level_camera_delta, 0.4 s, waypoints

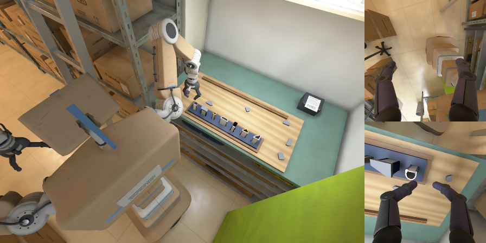R 57 850 711, 0 100 -1, -92 1 40, 32, tips 0 -25 145, 0 24 146. L -645 725 263, 0 100 0, 71 0 70, 126, tips 0 75 146, 0 -74 147. Base. Camera 979, 0 85 53, 100 0 0

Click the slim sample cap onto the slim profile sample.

R439546549500476501502t500499501i500501501 L500500500500500500500 B500500500
